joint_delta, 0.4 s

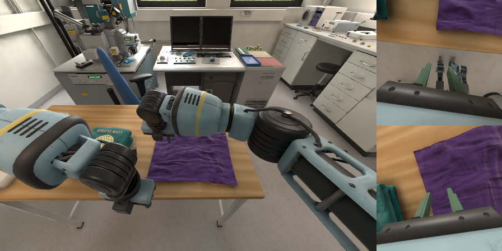R joints 109 -5 -89 70 69 -85 -100, 547 103 89, 25 2 -97, -7 -100 -4, 39. L joints 129 37 -113 140 84 -73 -85, 313 142 84, 1 2 -100, -12 -99 -2, 40. Torso joints 408. Base. Head 0 45. Camera 194 0 516, 71 0 -70, 0 -100 0

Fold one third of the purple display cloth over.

R500426496399502504440500 L491508506510516502567500 B500500500
